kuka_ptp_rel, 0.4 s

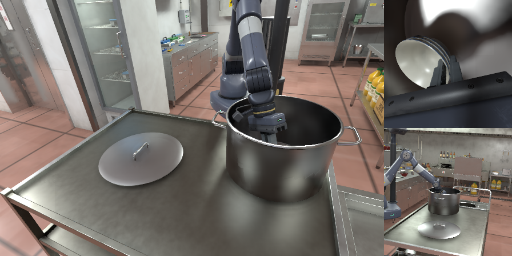R joints -67 43 82 19 35 48, 242 538 946, -3 40 -92, 9 -91 -40, 11. Torso joints 530. Camera 634 944 1363, -28 -81 -51, -93 36 -6

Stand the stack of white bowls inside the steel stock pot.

PTP_REL {A1 -0.15, A2 -0.31, A3 0.16, A4 -0.50, A5 -0.31, A6 0.45}
GRIP(39.9)
